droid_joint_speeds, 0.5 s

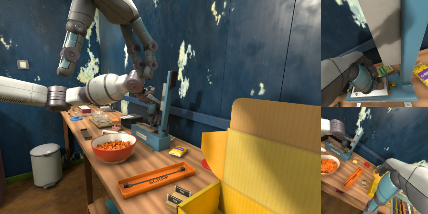R joints 113 78 -44 130 82 -94 48, 576 -353 360, 0 0 -100, 100 0 0, 119, tips 21 -14 152, 30 130 154, 6 130 155. L joints 105 18 -63 80 32 -92 68, 934 25 107, 0 -1 -100, -94 -34 0, 14, tips 20 -42 153, 33 -77 154, 9 -75 154. Torso joints 310. Base. Camera 472 -652 345, 58 79 -18, 81 -59 2

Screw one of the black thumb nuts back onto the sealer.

[0.00, 0.00, 0.00, 0.00, 0.00, 0.00, 0.00, 0.00, 0.000, 0.000, 0.000, 0.000, 0.000, 0.000, 0.000, 0.000, 0.000, 0.00, -0.01, 0.00, 0.02, -0.01, -0.02, 0.01, 1.00, 0.000, 0.000, 0.000, 0.000, 0.000, 0.000, 0.000, 0.000, 0.000, 0.000, 0.000, 0.000, 0.000]
